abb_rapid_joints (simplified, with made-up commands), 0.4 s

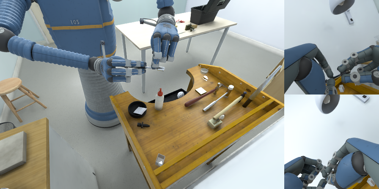R joints 75 -2 68 86 -46 61 15, 635 394 499, 21 98 -1, 89 -19 41, 0, tips 26 62 198, 42 90 200, 11 85 199, -18 69 90. L joints 144 17 -31 127 -51 67 24, 653 454 496, 54 -23 -81, -82 4 -57, 0, tips 30 -58 176, 33 -89 179, 11 -72 101, -19 -69 90. Torso joints 324. Camera 1114 358 826, -69 6 -72, 10 100 -1
T_ROB_R: MoveAbsJ [74.9,-2.3,68.4,86.2,-45.9,61.1,14.6], v10, fine, tool0;
T_ROB_R: g_MoveTo 0.0;
T_ROB_R: Set_thumb [26.0,61.8,197.6];
T_ROB_R: Set_index [42.2,90.0,200.0];
T_ROB_R: Set_middle [10.8,84.6,198.6];
T_ROB_R: Set_ring [-18.4,68.8,90.0];
T_ROB_L: MoveAbsJ [143.9,17.5,-30.5,126.9,-51.3,67.5,24.4], v10, fine, tool0;
T_ROB_L: g_MoveTo 0.0;
T_ROB_L: Set_thumb [29.9,-58.1,176.0];
T_ROB_L: Set_index [33.0,-88.9,178.6];
T_ROB_L: Set_middle [10.9,-71.7,100.9];
T_ROB_L: Set_ring [-18.6,-68.7,90.1];
Set_torso [324.2];

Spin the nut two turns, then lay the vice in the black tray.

T_ROB_R: MoveAbsJ [78.4,-8.9,53.0,63.5,-80.2,72.9,10.2], v300, fine, tool0;
T_ROB_R: Set_thumb [28.6,68.4,195.7];
T_ROB_R: Set_index [40.9,83.2,198.4];
T_ROB_R: Set_middle [10.7,84.1,197.9];
T_ROB_R: Set_ring [-18.4,68.9,89.9];
T_ROB_L: MoveAbsJ [143.7,17.5,-30.5,126.9,-51.2,67.6,24.3], v10, fine, tool0;
T_ROB_L: Set_thumb [30.8,-67.1,172.9];
T_ROB_L: Set_index [34.9,-78.2,172.3];
T_ROB_L: Set_middle [10.9,-71.8,100.9];
T_ROB_L: Set_ring [-18.6,-68.3,90.4];
Set_torso [325.1];
